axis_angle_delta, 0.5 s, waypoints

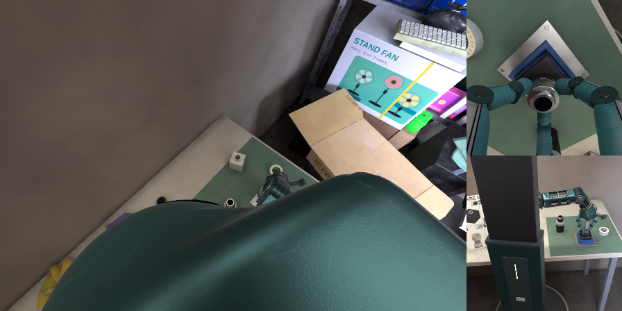R 187 -317 81, 0 0 -100, -51 86 0, 31, tips 0 -25 152, 20 12 152, -20 12 152. Base. Camera 81 -39 915, 37 -28 -89, -61 -79 0

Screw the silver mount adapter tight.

position: 0.0 -0.1 0.0; rotation: 0.00 0.02 -1.00 1.0; gripper: 3.3; thumb: 0.0 -0.2 0.0; index: 0.1 0.1 0.0; middle: -0.1 0.0 0.0
base: 0.0 0.0 0.0
